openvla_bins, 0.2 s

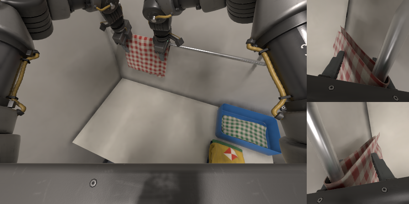R 59 -262 609, 15 19 97, -34 93 -13, 56. L -139 -327 654, 16 19 97, 34 -93 12, 56. Base. Head 0 56. Camera 760, 0 -56 -83

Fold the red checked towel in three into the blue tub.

128 128 129 128 128 128 129 129 128 130 128 128 128 129 128 128 128 128 128
